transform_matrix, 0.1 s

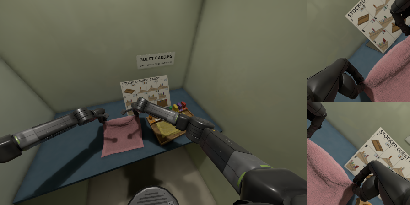R 587 70 112, 8 1 -100, 94 34 8, 3, tips 16 28 124, 24 46 124, 7 44 124, -10 41 57, -22 41 52. L 552 289 111, 8 1 -100, -100 4 -8, 0, tips 16 -28 123, 22 -44 123, 6 -42 123, -10 -42 56, -22 -42 51. Base. Head -6 43. Camera 76 -6 689, 73 -8 -68, -10 -99 0
right matrix: -0.341 0.937 0.081 0.587 0.940 0.341 0.015 0.070 -0.014 0.081 -0.997 0.112; gripper: 0.003; thumb: 0.016 0.028 0.124; index: 0.024 0.046 0.124; middle: 0.007 0.044 0.124; ring: -0.010 0.041 0.057; little: -0.022 0.041 0.052
left matrix: -0.036 -0.996 0.082 0.552 -0.999 0.037 0.014 0.289 -0.017 -0.081 -0.997 0.111; gripper: 0.000; thumb: 0.016 -0.028 0.123; index: 0.022 -0.044 0.123; middle: 0.006 -0.042 0.123; ring: -0.010 -0.042 0.056; little: -0.022 -0.042 0.051
base: 0.000 0.000 0.000
head: -0.104 0.744

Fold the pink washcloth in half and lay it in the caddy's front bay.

right matrix: -0.339 0.922 0.186 0.576 0.940 0.339 0.029 0.070 -0.036 0.184 -0.982 0.174; gripper: 0.000; thumb: 0.017 0.048 0.117; index: 0.020 0.037 0.120; middle: 0.005 0.037 0.120; ring: -0.010 0.042 0.056; little: -0.021 0.041 0.051
left matrix: -0.033 -0.982 0.187 0.541 -0.999 0.039 0.028 0.287 -0.035 -0.186 -0.982 0.172; thumb: 0.017 -0.048 0.117; index: 0.020 -0.037 0.120; middle: 0.004 -0.037 0.120; ring: -0.010 -0.043 0.056; little: -0.021 -0.041 0.052
